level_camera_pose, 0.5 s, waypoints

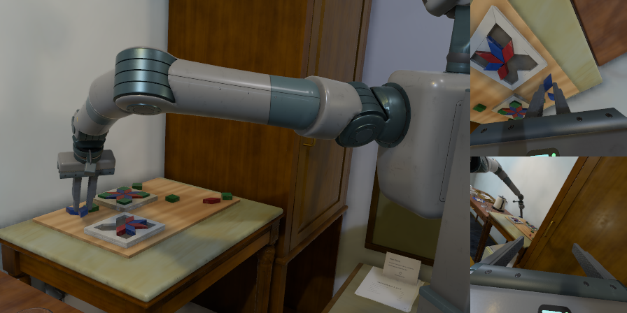R 615 204 1443, -100 7 4, 1 -37 93, 128. L -375 434 1119, -21 91 36, -87 0 -49, 22. Base. Camera 509, 2 24 97, 100 -6 0
R654551611400507504501463593128 L406609530479591536413500451022 B500500500

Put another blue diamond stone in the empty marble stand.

L424607533467591525440501420000
